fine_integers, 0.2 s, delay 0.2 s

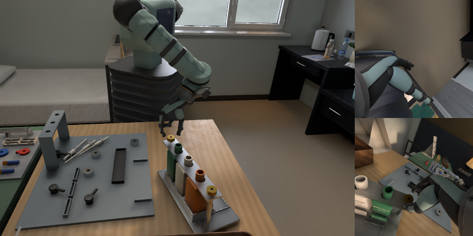R 368 -567 1044, 20 -27 -94, -81 -59 0, 21, tips 12 16 104, 12 62 105, 6 36 62. L 146 240 811, 82 -57 -10, -7 -27 96, 81, tips 13 10 103, 18 -89 104, 3 -90 105. Base. Camera 641 -1196 1469, -33 82 -47, 92 40 4
36835,-56671,104439,26279,-13372,4575,2058,1203,1615,10396,1229,6227,10507,559,3639,6200,14563,24005,81124,16465,6043,9142,8060,1270,1031,10332,1783,-8904,10426,345,-8953,10525,0,0,0

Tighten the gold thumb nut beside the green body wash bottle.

36896,-56878,105379,27531,-14018,1516,2078,1222,1647,10399,1232,6145,10503,558,3611,6139,14583,24003,81121,16459,6031,9156,8060,1269,1031,10332,1784,-8903,10426,345,-8953,10525,-4,-3,-2
